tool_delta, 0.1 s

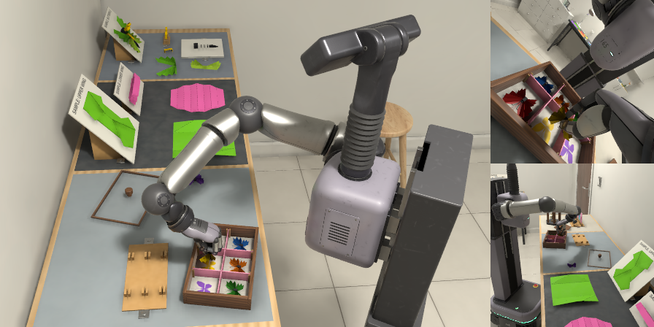R -59 918 814, 8 100 0, 99 -7 -10, 1, tips 13 29 105, 13 49 105, 6 37 60, -8 34 54. Base. Camera 982, 2 62 78, 100 -3 0

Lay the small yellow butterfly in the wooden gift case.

R501498509500500500499t500501499i500499500m500500500r500500501 B500500500
